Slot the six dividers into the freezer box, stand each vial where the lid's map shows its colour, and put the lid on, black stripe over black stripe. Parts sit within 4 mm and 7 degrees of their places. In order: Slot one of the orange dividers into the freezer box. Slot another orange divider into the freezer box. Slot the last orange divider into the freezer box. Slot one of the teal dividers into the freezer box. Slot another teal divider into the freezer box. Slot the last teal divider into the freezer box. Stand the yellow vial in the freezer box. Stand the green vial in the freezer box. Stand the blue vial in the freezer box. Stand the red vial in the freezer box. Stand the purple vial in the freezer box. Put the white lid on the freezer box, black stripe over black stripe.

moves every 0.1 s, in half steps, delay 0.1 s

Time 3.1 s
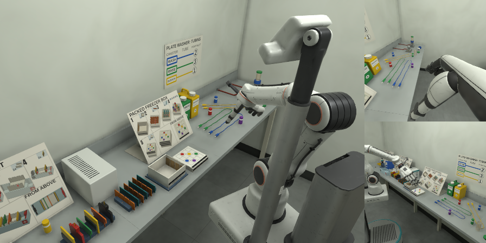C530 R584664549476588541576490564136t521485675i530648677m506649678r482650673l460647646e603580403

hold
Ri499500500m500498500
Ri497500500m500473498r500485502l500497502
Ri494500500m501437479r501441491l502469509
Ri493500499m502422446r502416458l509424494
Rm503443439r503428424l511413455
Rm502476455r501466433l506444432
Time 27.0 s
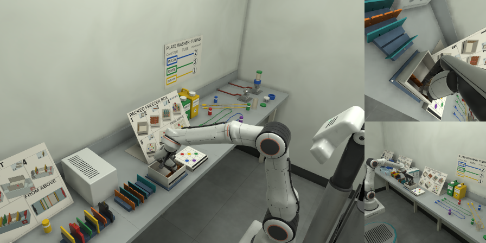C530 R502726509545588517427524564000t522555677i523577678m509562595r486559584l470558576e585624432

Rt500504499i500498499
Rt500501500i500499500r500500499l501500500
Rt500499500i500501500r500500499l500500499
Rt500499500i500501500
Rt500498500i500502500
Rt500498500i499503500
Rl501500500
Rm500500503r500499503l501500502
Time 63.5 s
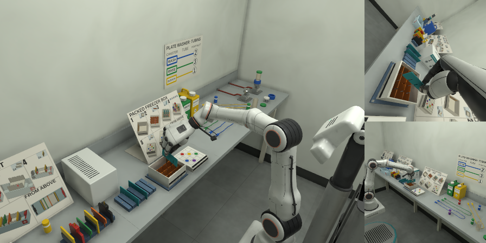C530 R496705518466590526419486443000t522557677i524576679m509564589r486560580l469560573e595623439

R509508508
hold
hold
hold
R502498499
hold
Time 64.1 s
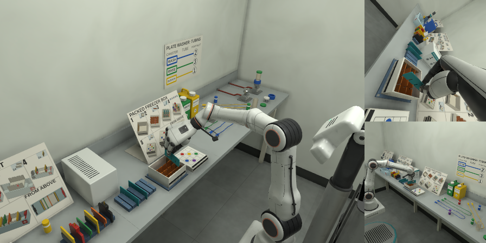C530 R498706520467590527418487443000t522557677i524576679m509564589r486560580l469560573e595623440

R500498497
hold
hold
hold
R498504501502502496500t501508497i501491497r499501499
R494510502505502493500t501507498i501492498
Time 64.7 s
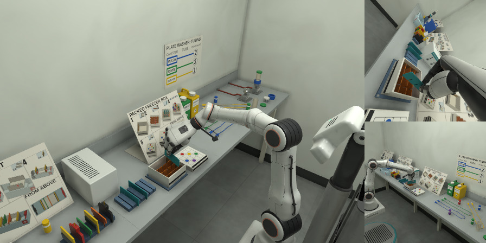C530 R498706520468591527418488444000t522557677i524576679m509564589r486560580l469560573e595623440

R494516500t501506498i501493498m500500501r500501500l501499500
R500520500502498499500m500500502r500500501l501499501
R503518500500488500500t501506498i501494498r500500502
R502514499500476500500m500499503r500499502l501499502
R502510499500468500500t501505498r500499502
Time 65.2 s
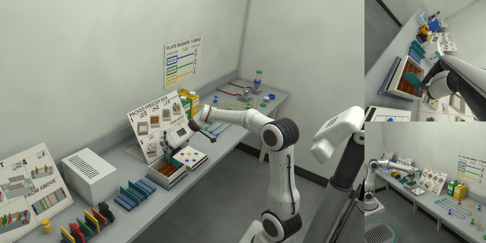C530 R497711520469591528421491439000t522556677i524576679m509564591r486561581l469559573e593624442

R500506500500468500500m500499502l501499502
R500504500500480500500m500500502r500500501
Ri501495499r500500501
Rr500500501
Ri500495498m500500501l501500501
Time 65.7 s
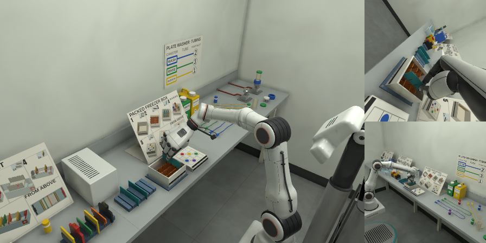C530 R496713520464591522434491426000t522556676i524576679m509563594r486560583l469558576e590626449

Rt501505499
R502500499497496503500r500500501
R503502500495492507500
R503508500
R502514499498498501500
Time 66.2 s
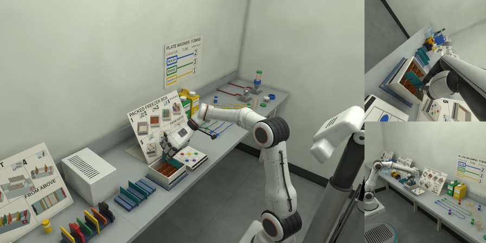C530 R496713520461590519436488424000t522556677i523576679m509563595r486560584l470558576e589627450

R500520497
R502524499
R502522499
R502522499503500497500
R499522496511500491500
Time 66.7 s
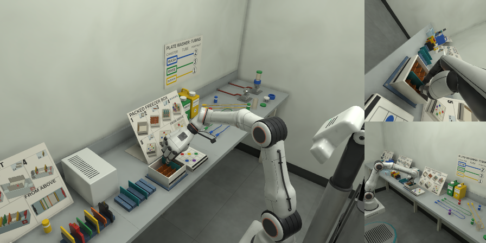C530 R496719520461590518437488423000t522556677i523576679m509563595r486560585l470558577e588628452

R496520493520500483500
R496514493524500482500
R498512494523500484500
R500512494518500487500
R499508496512500493500
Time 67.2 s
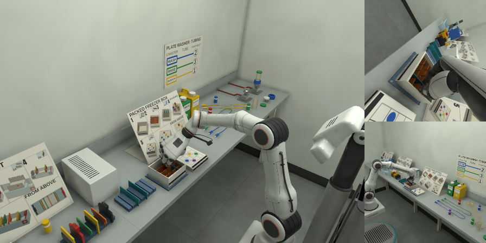C530 R496725519474590534437511423000t522556677i523576678m509563595r486560585l470558577e587627448

R500504497507500496500
Rt500505499i501496499m500500501
Rl500499501
hold
Rt500504499
Rt500501500i500499500l500501499
Rt500499500i500501500
R502502499t500499500
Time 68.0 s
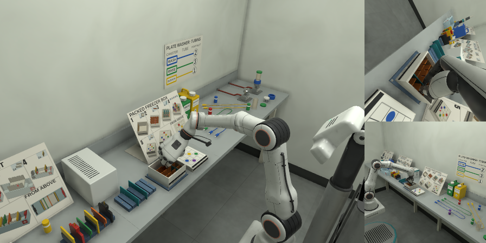C530 R496725519476589538437516424000t522555677i523577679m509563596r486559585l469558577e587626445

Rt500498500i500502500
Rt500498500i499504500l501500500
Rt500496499i499506500
Ri499507500
Rt500499500
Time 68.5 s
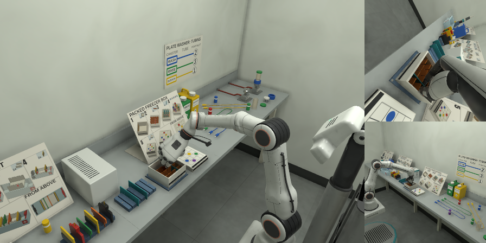C530 R496726519476589538437516424000t522552677i523579678m509563596r486559585l469558576e587626445

Rt500498501i499505501
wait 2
R500500497t500498500
R499500496
R499498493
R500492494
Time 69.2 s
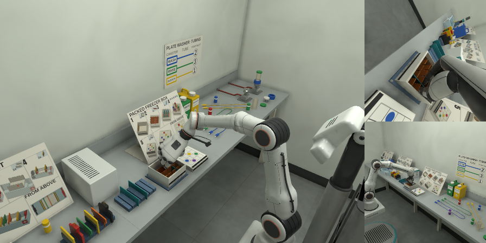C530 R495726519477589538437516424001t522551677i522583678m509563596r486559585l470558576e587626445

R499488496
R500490497t500501500
Ri500499500m500500503r500500503l500498503
Rr500498504
Rm500500503l501499503
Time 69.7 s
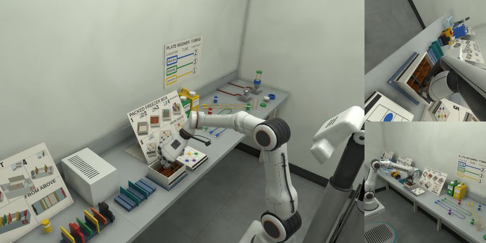C530 R495724518477589538437516424002t522550677i522584679m509563596r486559585l469557577e588626445

R502494499t499503500i500497500m500499508r500498507l501499506
R502476499t500505499i501495499m500499506r500499505l501500504
R499456496498500501500t500509497i501491497m500499501r499500500l500500501
R483450480494500502500t500501500i500499500m499500501r500500501l500500501
R465458461493500504500
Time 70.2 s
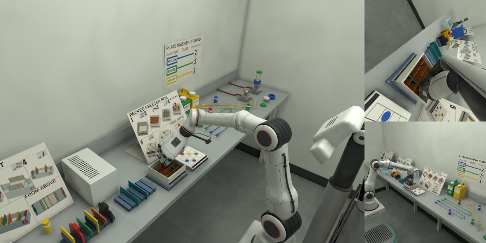C530 R495720518476589538437515424000t522555676i523577678m509562604r486557593l470556583e588625443

R447476443490502506500
R438490432488502510500m500500501
R435498429488500510500
R435498426488500510500
R434498425489500512500
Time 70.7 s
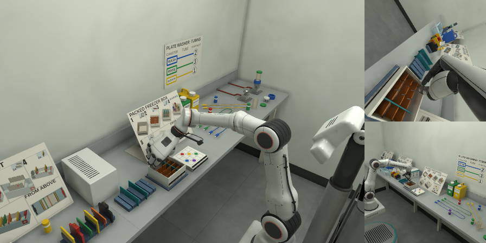C530 R480714502471591529436504423000t521554677i523579679m508562605r486557594l470555584e586625441

R437500428489502512500
R442502434489502512500
R448504442489500512500
R461508454491500511500
R473514468494500508500
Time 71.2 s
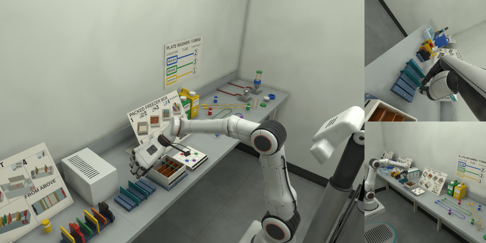C530 R463714484464591521435492425000t521553677i523579679m509561605r486557594l470555584e582625439

R487510485
hold
hold
hold
hold
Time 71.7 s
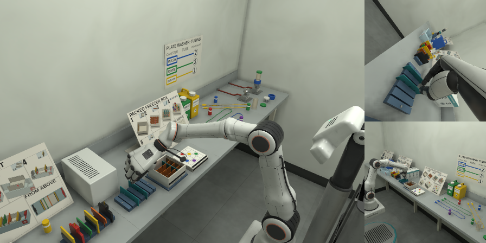C530 R459717479461590518435488425000t521553677i523579679m509561605r486557594l470555584e581626439

R502512499
R502526499
R502532499
R503524500
R503520500
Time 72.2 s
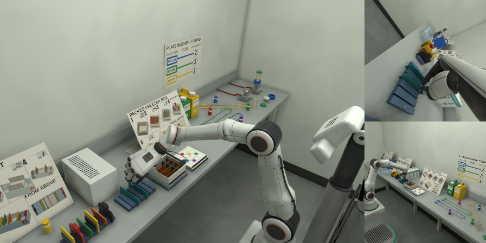C530 R459721479461590518435487425000t521553677i523579679m509561605r486557594l470555584e580626440

R503514500
R502508499
hold
hold
Rt500504500i501496500
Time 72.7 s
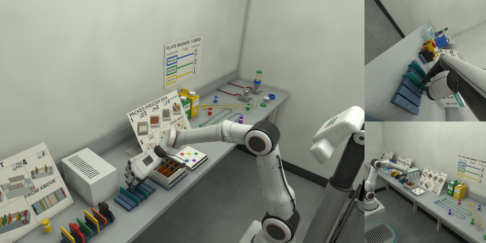C530 R459725479461590518435487425000t521553677i523579679m509561605r486557594l470555584e578627440

Rt500506500i501494500
hold
Rt500504498i500495498m500500499
Rt501507497i501492496m500500496r500501497l500501497
Rt501510496i502490496m500500495r500500496l501501496
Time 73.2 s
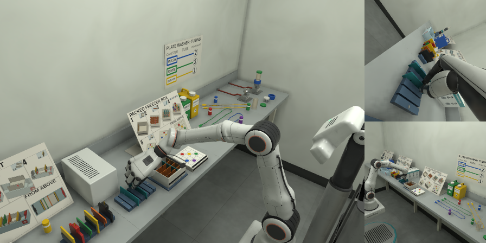C530 R459725479461590518435487425000t521556678i523577679m509562605r486557594l470555584e579627440

Rm500500495r500500496
R503494500t501510497i502490497m500500495r499500496l501501496
R503472500m501500496r499500496
R503446500m501500496r500500496l501501497
R508422506498504501500m500500496r500501496l500501497
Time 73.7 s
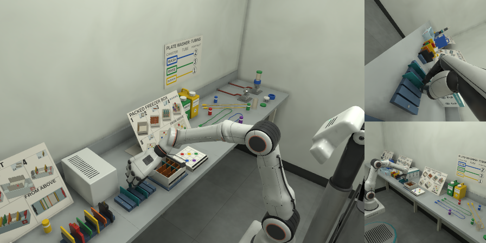C530 R459723479461590518435487425000t522557676i524576679m509562597r486557587l470557579e579627440

R517414514498508501500m500500496r500501496l500501497
R541428536500512500500m500500496r500501496l500501497
R564450558502514499500m500501496r500501497l500501497
R576476572500516500500
R577490573500518500500m500502498r499502498l500501498
